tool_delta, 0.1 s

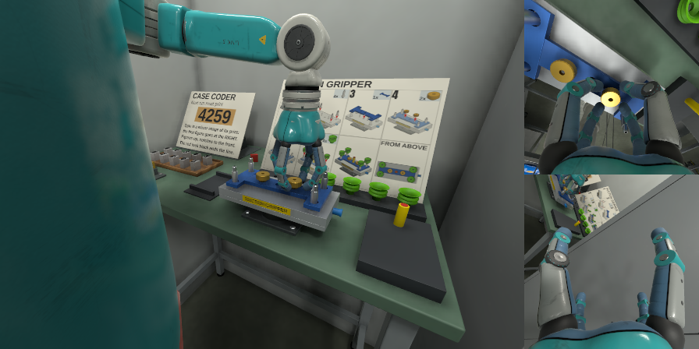R 425 -46 -132, -13 17 98, 97 -20 16, 126, tips 0 -73 123, 72 0 123, 0 72 123, -72 0 123. L 61 165 354, 0 100 -1, 66 1 75, 35, tips 0 24 123, 25 0 123, 0 -24 123, -24 0 123. Base. Head 59 23. Camera 254, 0 40 92, 100 0 0

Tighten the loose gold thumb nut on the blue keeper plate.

R500500500 L500500500501501446501t500499500i499500500m500500500r500500500 B500500500
